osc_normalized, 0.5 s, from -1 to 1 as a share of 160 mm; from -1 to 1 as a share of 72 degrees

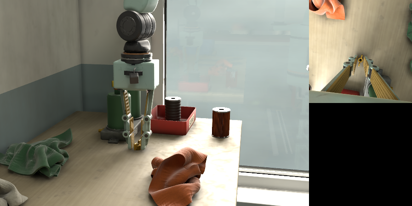R 207 687 28, -1 0 -100, -3 100 0, 26. Base. Camera -934 375 436, 95 22 -24, 22 -98 0

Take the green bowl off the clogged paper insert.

[0.001, 0.001, 0.119, 0.000, 0.000, 0.000, 0.20, 0.000, 0.000, 0.000]
